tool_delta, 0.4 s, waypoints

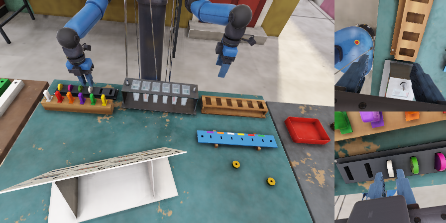R -326 620 641, 7 100 0, -100 7 3, 23. L 277 497 651, 0 100 0, -6 0 -100, 72. Base. Camera 692, 6 78 62, 100 -8 0

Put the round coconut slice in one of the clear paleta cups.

R501501529 L500500500 B500500500
